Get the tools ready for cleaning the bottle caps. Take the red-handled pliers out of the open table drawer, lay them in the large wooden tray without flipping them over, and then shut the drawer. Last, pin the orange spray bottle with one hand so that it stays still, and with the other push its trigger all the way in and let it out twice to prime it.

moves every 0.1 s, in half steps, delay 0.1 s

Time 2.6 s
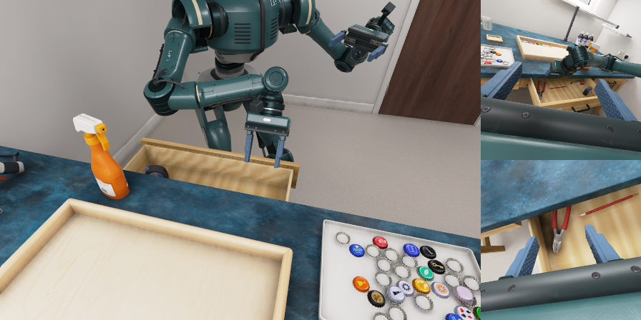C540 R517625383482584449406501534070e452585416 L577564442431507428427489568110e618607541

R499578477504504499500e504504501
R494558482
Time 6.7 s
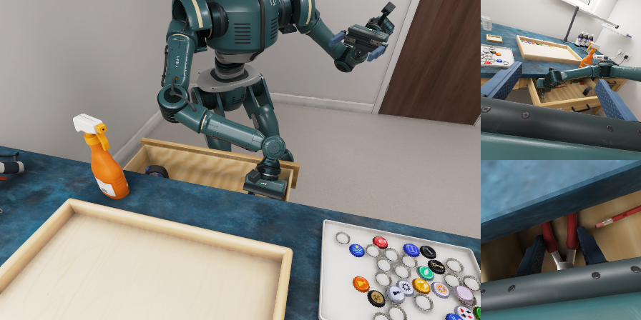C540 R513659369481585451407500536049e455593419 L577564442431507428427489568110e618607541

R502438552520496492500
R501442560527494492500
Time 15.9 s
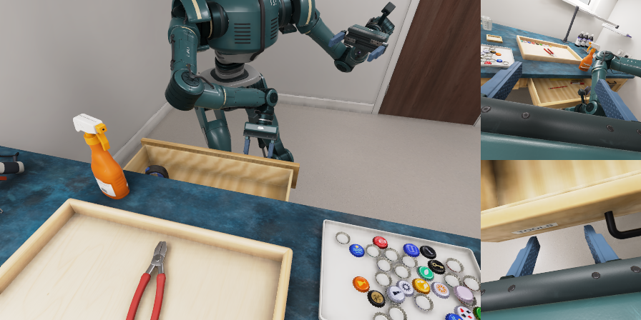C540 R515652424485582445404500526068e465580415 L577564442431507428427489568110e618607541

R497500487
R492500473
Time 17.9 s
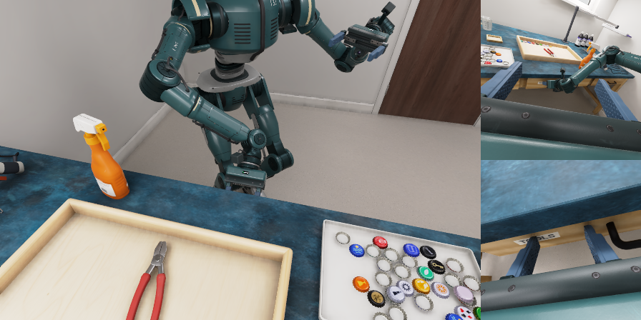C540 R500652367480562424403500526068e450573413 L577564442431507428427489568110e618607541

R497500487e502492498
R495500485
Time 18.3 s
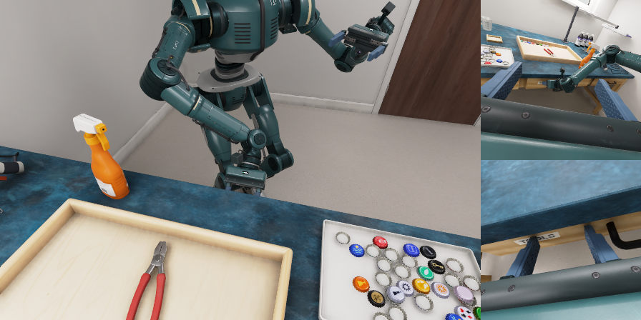C540 R500652367480562425403500526068e451572413 L577564443431507428427489568110e618607541

R503496503498500502540
R509492525498500502540
R512482554498502500538
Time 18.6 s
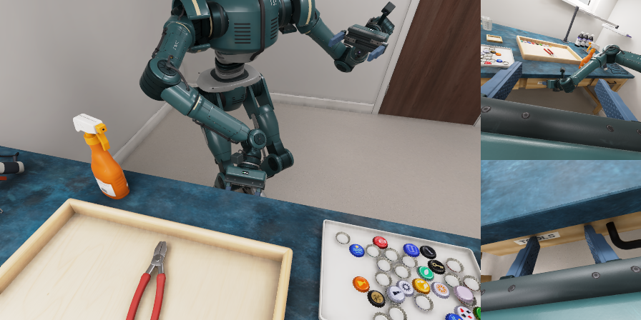C540 R500651367479562424404500526071e451572413 L577564442431507428427489568110e618607541

R504468571498504500500
R476446558498510502500
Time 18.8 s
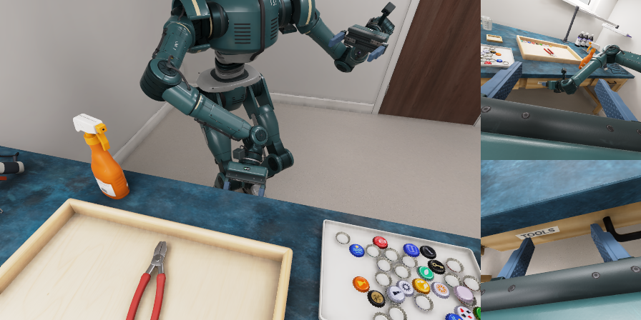C540 R501650372479561424404500527090e451572413 L577564442431507428427489568110e618607541

R446426539497514503500e452460501
R426416526495516503500e437452506
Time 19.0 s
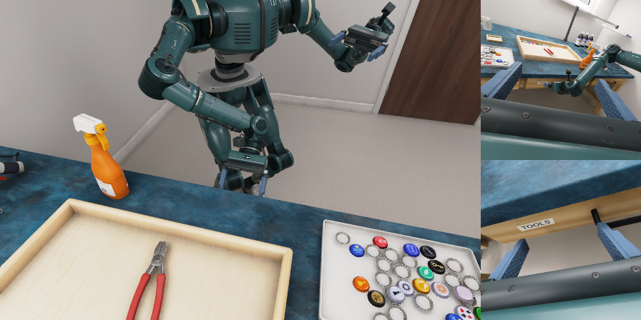C540 R499644379476561424404500530108e449570413 L577564442431507428427489568110e618607541

R420412525495516503500e429454513
R420412525495518503500e428462518
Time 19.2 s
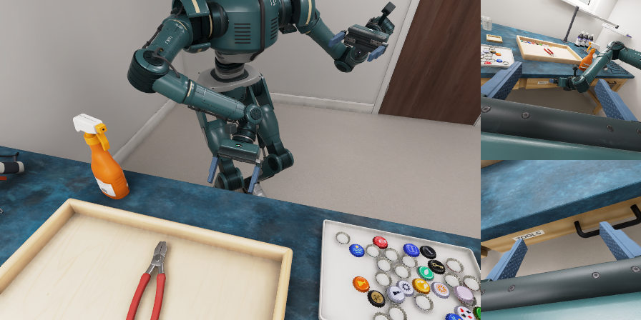C540 R492635381472559424406500535109e442565413 L577564442431507428427489568110e618607541

R418412524495518503500e429462523
R411420523495520505500
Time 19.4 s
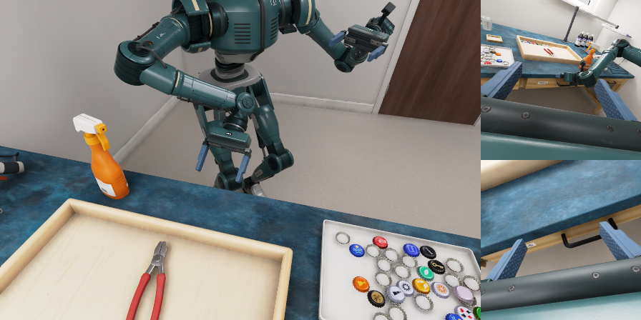C540 R484626384467558425408500540109e435561415 L577564442431507428427489568110e618607541

R401434520495522505500
R390460514493524505500
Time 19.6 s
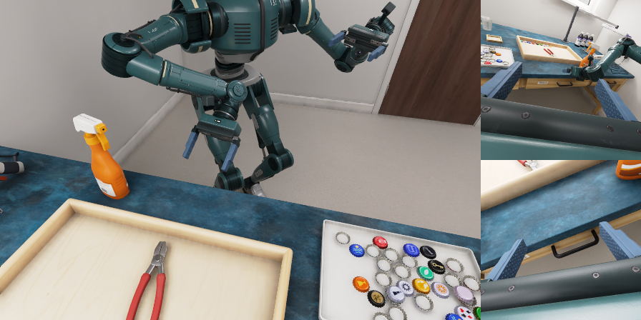C540 R474618386462556426411499546109e427557418 L577564442431507428427489568110e618607541

R381480510492526506500
R377496507492526506500
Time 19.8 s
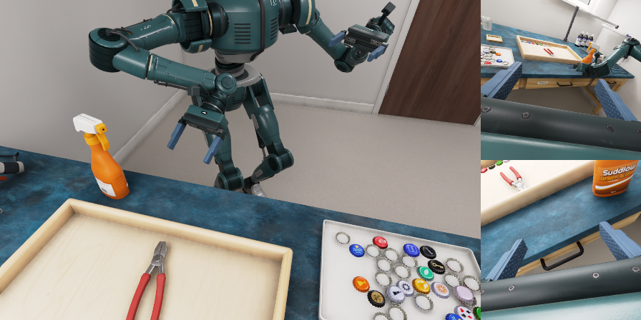C540 R463613387455553428415500553109e418557423 L577564442431507428427489568110e618607541

R380502503493524505500
R392506496493520505500
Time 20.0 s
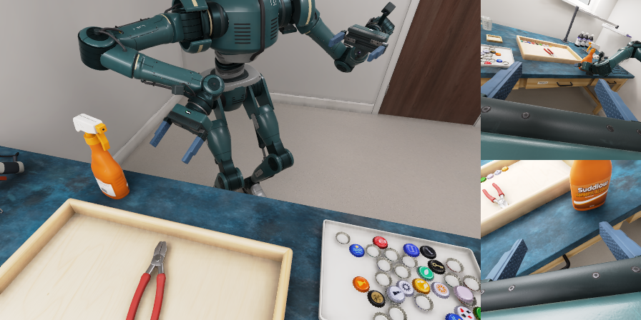C540 R451612387447551432421499561109e409558429 L577564442431507428427489568110e618607541

R410504488495516503500
R437502481
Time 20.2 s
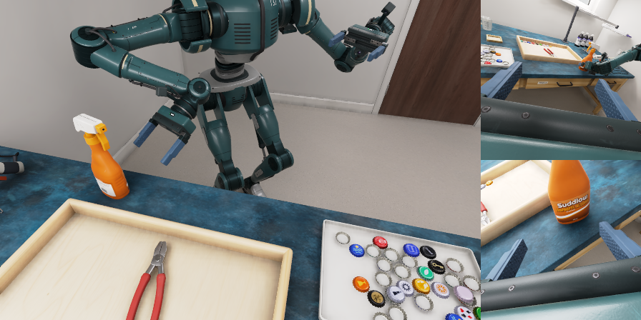C540 R439613387442548434425500566109e402559435 L577564442431507428427489568110e618607541

R461500481500504502500
R484500488
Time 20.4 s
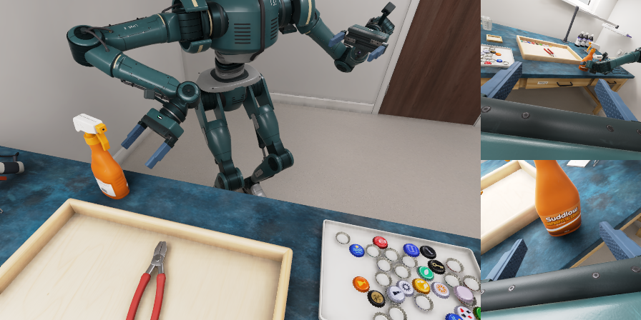C540 R432613385439548436428500569109e398559440 L577564442431507428427489568110e618607541

R497500495
hold
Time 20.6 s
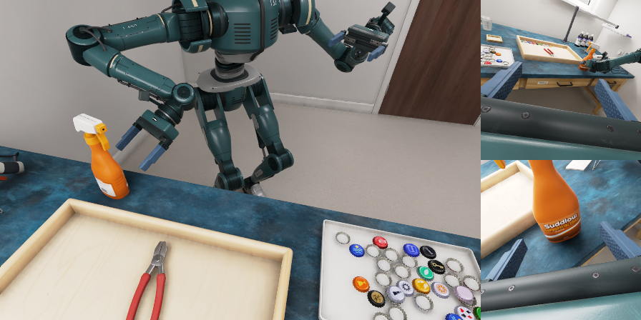C540 R430613383439547437428500570109e397560441 L577564442431507428427489568110e618607541

hold
R490504490
R478506479
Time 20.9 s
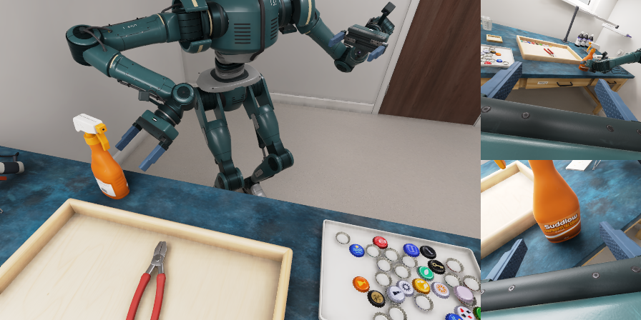C540 R430613383439547437428500570109e397560441 L577564442431507428427489568110e618607541

R470508471
R466508468
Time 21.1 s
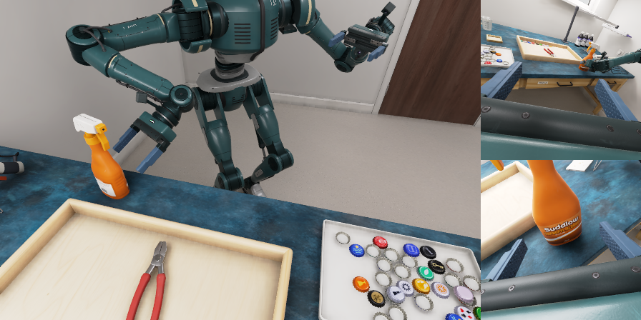C540 R427614380438547437428500570109e396560442 L577564442431507428427489568110e618607541

R467508466500498500500
R467510466
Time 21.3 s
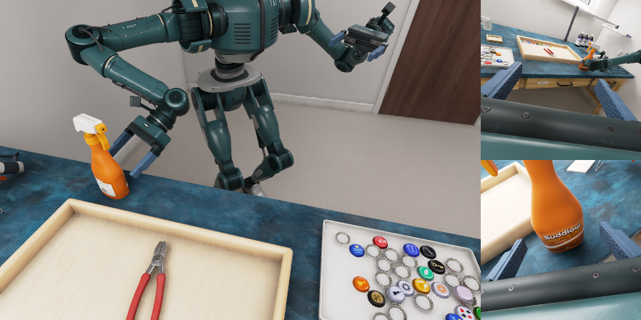C540 R424614377438547437428500570109e396560443 L577564442431507428427489568110e618607541

R466510468
R466508468
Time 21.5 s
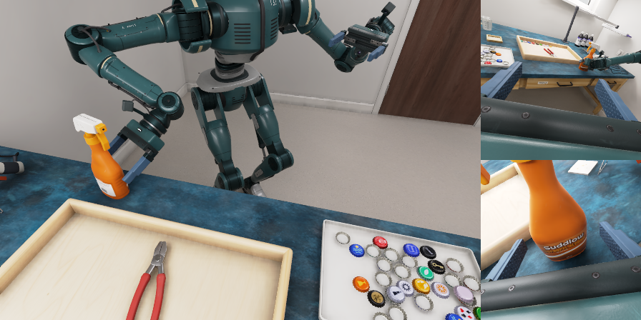C540 R421616374439547436428500569109e395560444 L577564442431507428427489568110e618607541

R471506473
R480504479
